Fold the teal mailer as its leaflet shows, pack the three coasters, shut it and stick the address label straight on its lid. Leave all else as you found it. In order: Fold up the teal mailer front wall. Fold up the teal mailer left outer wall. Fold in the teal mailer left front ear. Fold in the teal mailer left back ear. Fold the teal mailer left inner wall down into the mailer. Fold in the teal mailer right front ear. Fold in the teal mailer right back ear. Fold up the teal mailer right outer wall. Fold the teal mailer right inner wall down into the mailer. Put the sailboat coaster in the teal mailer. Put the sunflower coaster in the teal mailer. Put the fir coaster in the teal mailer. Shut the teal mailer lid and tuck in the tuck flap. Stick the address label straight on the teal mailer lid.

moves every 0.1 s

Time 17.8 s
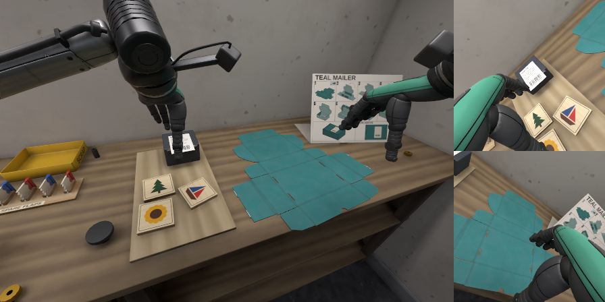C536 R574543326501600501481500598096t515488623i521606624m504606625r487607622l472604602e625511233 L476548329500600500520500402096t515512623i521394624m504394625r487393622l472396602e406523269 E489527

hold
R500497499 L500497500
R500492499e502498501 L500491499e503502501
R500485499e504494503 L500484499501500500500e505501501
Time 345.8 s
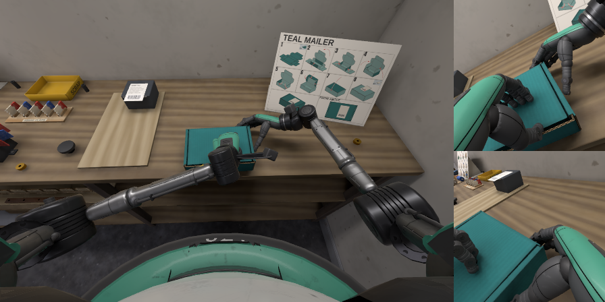C556 R519628354435565461448500586096t515488623i521606624m504606625r487607622l472604602e580584273 L507620330516597519511517402041t518475623i521421625m504417625r487416622l472414610e422586267 E499555

Lt497509501m500505500
Lt497511501i500499500m500502500
Lt497511502i500498500
Lt497512502
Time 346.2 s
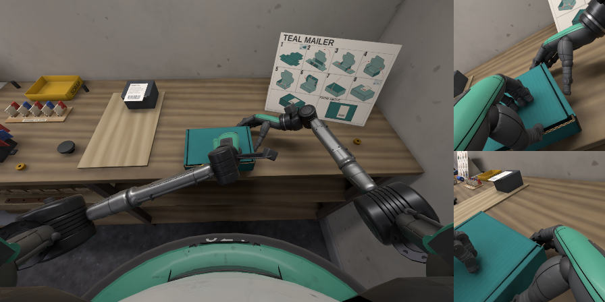C556 R519628354435565461448500586096t515488623i521606624m504606625r487607622l472604602e580584273 L507620330515597519511518402041t518476623i521420625m504421625r487423622l472422609e422586267 E499555

Li500498500
Lt497513501r500501500
hold
hold
Li500499500
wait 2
Lm500499501
Lt497513501
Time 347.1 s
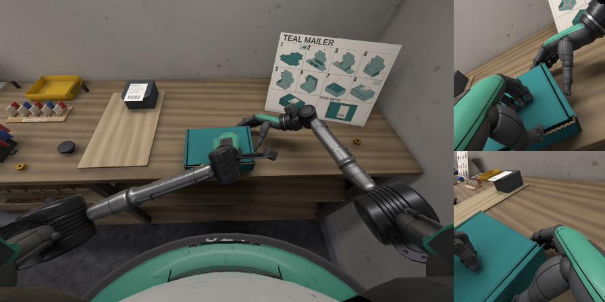C556 R519628354435565461448500586096t515488623i521606624m504606625r487607622l472604602e580584273 L507619330515597520511518402043t518478623i521418625m504422625r487424622l472422609e422586267 E499555

hold
hold
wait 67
R510488503499505502500 L499492495500502501500
R520477506498510503500 L499475491500503501500t497510501i500501500
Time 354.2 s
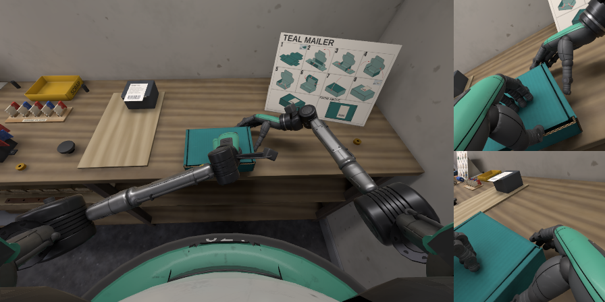C556 R520626355433564462450500587096t515488623i521606624m504606625r487607622l472604602e581584272 L507619329515597518510517402048t517482624i521418625m504422625r487424622l472422609e422586266 E499555

R526471506498512503500e524497485 L500466493503503501500t498497500i500508500m500504500l500501500e495493506
R525473502499512503500t500508502i500493502m500497500r500497500l500498501 L499471496506502501500t500490500m500506500r500504500l500504500
R524476499499510501500t500510502i500491502m500495500r500495500l500496502 L495481500511501502500t500490499i500507499m500505499
R522480497500508497500t500509501i500492501l500496502 L491487503515499503500t500498500i500502500m500503500r500504500l500504500
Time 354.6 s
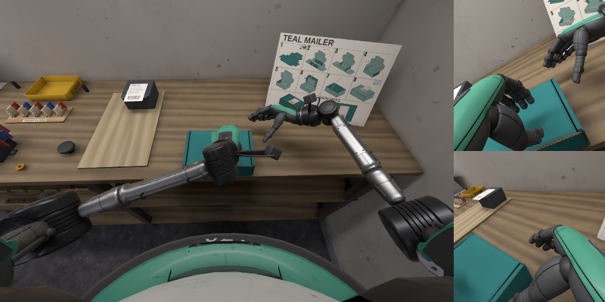C556 R530616356426561472465500594093t515494624i521600626m504604625r488604622l472600604e590583265 L506608328514596526507525403038t516479624i521425625m504426625r487427622l473425609e420584268 E499555

R519480496501505490500t500505500i500496500m500495500r500496500l500495502 L485491507517498504500t499498500i500504500m500504500r500502500l500503500
R518481493502502485500t500503500i500497500m500495500r500496500l500495502 L480492511517498504500i500503501l500502500
R517482490502501483500t500504500i500496500m500495500r500496500l500495502 L474493514517499504500t500501500i500501500m499500500
R517483488502501482500t500505500m500495500r500496500l499494501 L469494518517499503500t501490498i500505499m500503499e473488494
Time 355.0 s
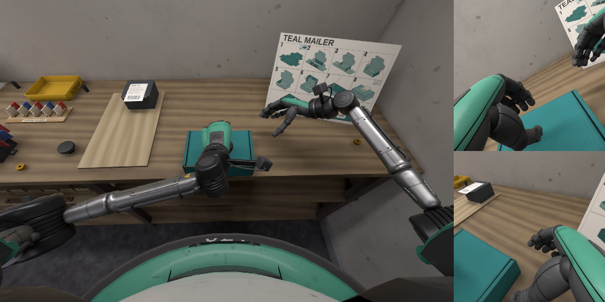C556 R539608354437574478471504596081t515500625i521594626m504597625r488599622l473591609e600578261 L498604333508587548507548412033t515478624i521429625m504430625r487429622l473427609e413582265 E499555

R517483485502500482500i500497500m500495500r500496500l499495501 L463496521517498503500t500499500i500502500m500501500e471485493
R517484483501500482500t500504500i500497500m500495500r500496500l499497500 L460496525517498503500t500496500i500503500m500502500e472485492
R516485479501500482500t500504500i500497500m500495500r500496500l499501499 L459497526516499504500t501490498i499506499m500503499e474485491
R515486477502500482500t500504500i500497500m500495500r500496500l499503498 L459498527514499503500t500502501i500499500m500499500e477485492
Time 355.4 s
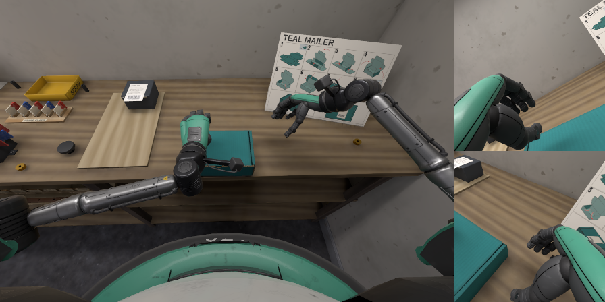C556 R546602347458589480473509596071t515505625i521590626m504591625r488594622l473582611e609571258 L482601343503574567505567426024t515471623i521433625m504432625r487429622l473428609e402576262 E499555

R515487475502500483500t500504500i500497500m500495500r500496500l499504498 L459499527513498503500e480485492
R515488472502500483500t500504500i500497500m500495500r500496500l499506498 L459499528513498503500e484487494
R514490469502501482500t500504500i500497500m500495500r500496500l499508498 L459499528512499502500
R514492466501501482500t500504500i500497500m500495500r500496500 L460500529511499502500
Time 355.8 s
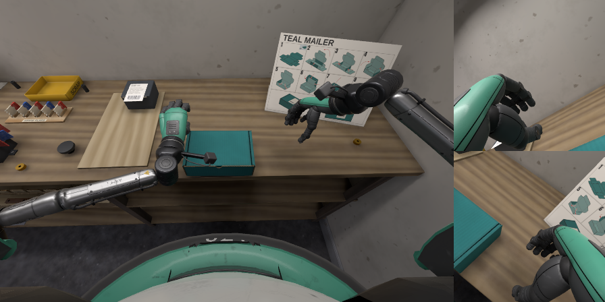C556 R553598336481597484477511597061t515510625i521586626m504585625r488589622l473585610e618562252 L465600354499561579503579439030t515476624i521430625m504430625r487429622l473428609e395570259 E499555

R513493464501500482500t500504500i500496500m500495500r500496500 L460500529511499502500
R512495465501500483500t500504500m500495500r500495500 L462501527510499502500
R508498477501500489500t500504500i500496500m500495500r500495500 L475500518506499502500
Rt500504500i500496500m500495500r500495500
